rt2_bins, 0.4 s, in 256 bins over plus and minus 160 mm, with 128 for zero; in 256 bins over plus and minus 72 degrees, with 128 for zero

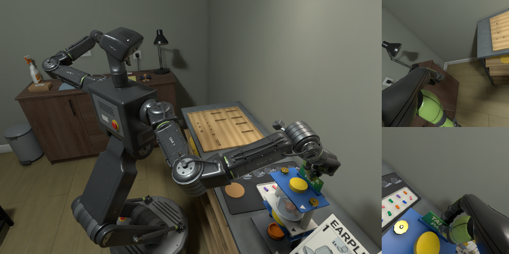R 199 -735 303, 6 -4 -100, 89 -45 7, 0, tips 15 39 124, 22 53 125, 7 51 125, -10 43 56, -22 42 50. L 312 482 386, 0 0 -100, -100 0 0, 96, tips 15 12 123, 21 -106 124, 4 -106 125, -13 -107 122, -28 -104 102. Base. Camera -415 -793 815, 61 57 -55, 67 -74 -3

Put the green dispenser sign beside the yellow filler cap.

0 128 128 128 128 128 128 234 128 111 133 129 139 130 129 141 132 128 128 129 128 128 128 128 128 128 128 128 128 0 128 128 128 128 128 128 128 128 128 128 128 128 128 128 128 128 128 128
